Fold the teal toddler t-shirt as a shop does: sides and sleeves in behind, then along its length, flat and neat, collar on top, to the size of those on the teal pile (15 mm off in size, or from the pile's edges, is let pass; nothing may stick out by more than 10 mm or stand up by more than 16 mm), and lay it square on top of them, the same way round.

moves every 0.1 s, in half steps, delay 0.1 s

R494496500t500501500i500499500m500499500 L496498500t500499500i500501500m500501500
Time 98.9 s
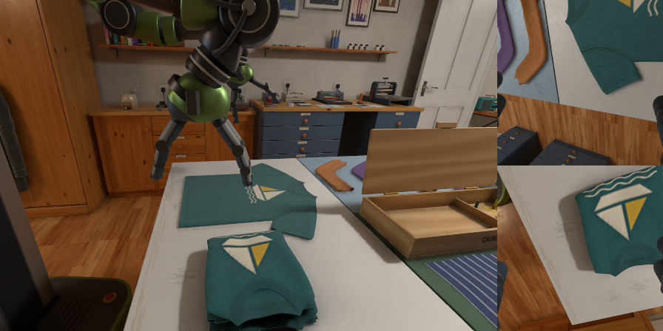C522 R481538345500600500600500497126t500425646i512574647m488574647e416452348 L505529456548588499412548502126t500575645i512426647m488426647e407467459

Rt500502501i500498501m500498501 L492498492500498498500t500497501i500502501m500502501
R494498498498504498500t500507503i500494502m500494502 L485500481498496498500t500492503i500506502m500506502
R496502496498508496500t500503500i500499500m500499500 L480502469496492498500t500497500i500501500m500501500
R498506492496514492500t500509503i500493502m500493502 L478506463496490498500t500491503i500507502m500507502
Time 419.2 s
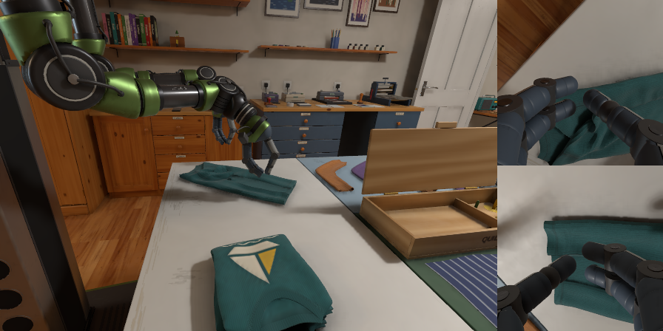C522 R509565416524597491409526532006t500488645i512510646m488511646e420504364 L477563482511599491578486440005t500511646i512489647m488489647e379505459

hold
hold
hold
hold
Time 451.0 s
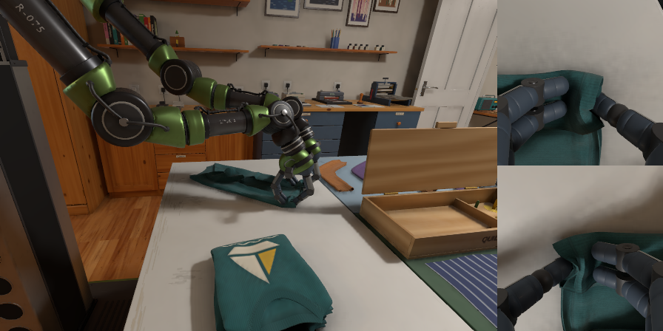C522 R530584405495600502405494531015t500485641i512517644m488517644e438521373 L543584433496600503584506446015t500515641i512483644m488482644e447506452

R492504500m500496500 L492502502
Rt500501501i500497501 L492502504
R494504500t500500501i500499501m500499501 L492504504t500500501m500502501
R494504500t500501501i500498501m500498501 L492504504t500500501i500501501
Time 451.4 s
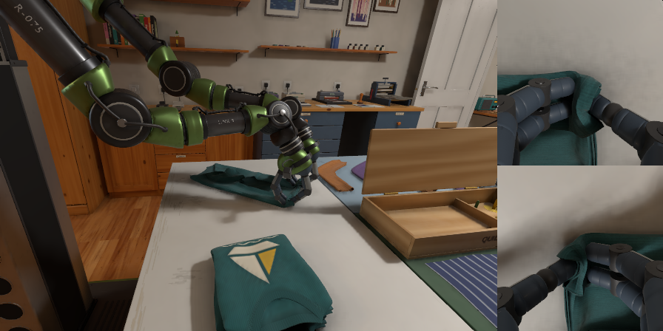C522 R529584406495600502405495531008t500488642i512513644m488513644e437522373 L542584434496600503584505446007t500512642i512488644m488487644e446507453

R492504500t500503500i500497500m500497500 Lm500501501
R492504500t500505499i500496500m500496500 L492504502t500497500i500501501m500502501
R492506500t500507498i500495499m500495499 L492504504t500494498i500504499m500504499
R492504500t500507498i500495499m500495499 L490504505t500492498i500505499m500505499
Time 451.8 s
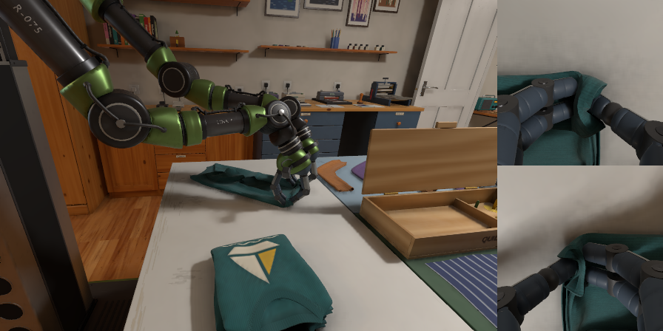C522 R528584406495600502405495532005t500489642i512510644m488511644e436522373 L541584434496600503584505446004t500511643i512490644m488489644e445508453

R492504500t500508497i500495498m500494498 Lt500493498i500505499m500505499
R492504502t500508497i500494498 L492504504t500493498i500505499m500505499
R492504502t500508497m500494498 L492506504t500492497i500505499m500506499
R490504503 L490506505i500506499
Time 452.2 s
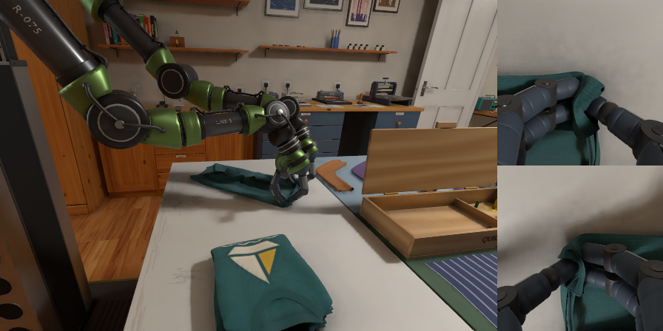C522 R528584406495600502405495531002t500490642i512509644m488509644e436522373 L541584434496600503584505446000t500509643i512492644m488492644e444509453

R490506501 L488504505
R490506501 L488504507t500491496i500506498m500506498
hold
R494504500 L494506504
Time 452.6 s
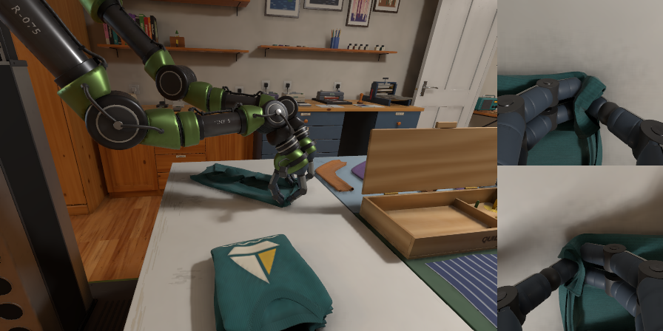C522 R527584406495600502405495531002t500490643i512509644m488509644e435523373 L540584435496600503584505446000t500509643i512493644m488493644e443510454

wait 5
R496496500498500500500 L494496502498500500500
R494486500498500498500 L494486502498500498500
R494476502498500496500 L494476504496500496500
R492468502500500494500t500508497m500494498 L492468504
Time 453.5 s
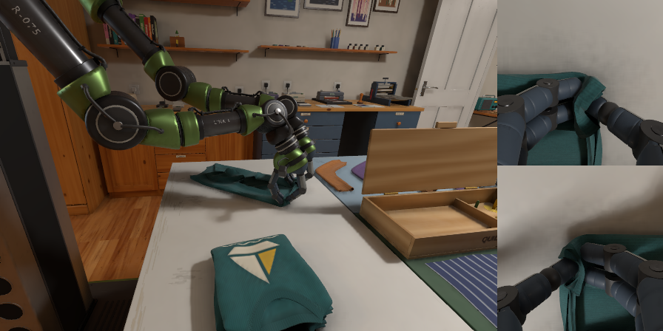C522 R526584407496600502405495531002t500490642i512509644m488509644e434523373 L539583435496600502584505446000t500509643i512493644m488492644e442511454

R492462504500500494500i500494498 L490462505496502496500i500506498
R490462505500500494500m500493498 L488462503496502496500t500491496
R488460505498500492500t500508497i500493498 L488460505496502494500
R484460507498500492500 L486458507496500494500t500491496
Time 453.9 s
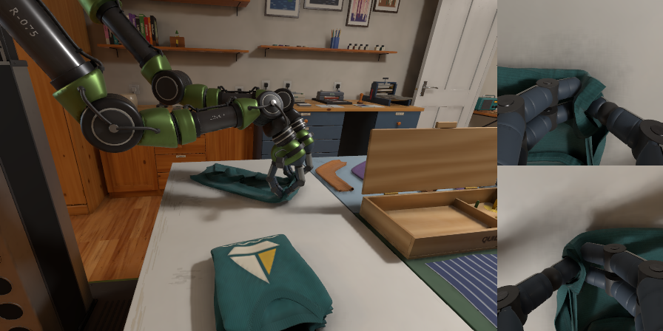C522 R525578407499600501405499532001t500491642i512509645m488509644e432524372 L538578436498600500584501446000t500508643i512493645m488492644e438514455

R481456509498498492500 L481456509494500494500
R479454511500498492500t500509496i500493497m500492497 L477454509494502494500
R473454514500498492500 L473456512494502494500
R469456516500500492500 L471454514494502494500i500507497
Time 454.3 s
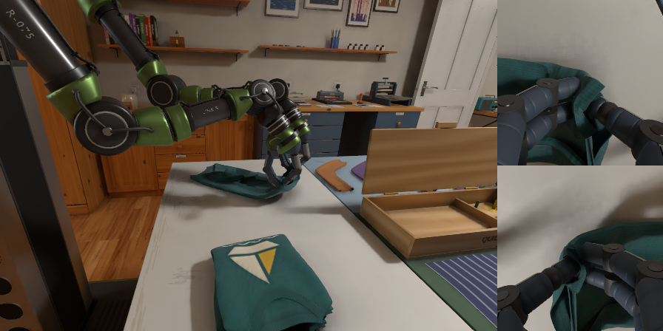C522 R523570409504600500405504531001t500491643i512509645m488509645e428526372 L536570437502600497584496445000t500508643i512492645m488492644e433518457

R465456518498500492500 L467456518494500494500
R461458520497500490500 L461456520494500494500
R457458523497500490500 L455458523494502492500
R453460525499498490500 L453460523492502492500
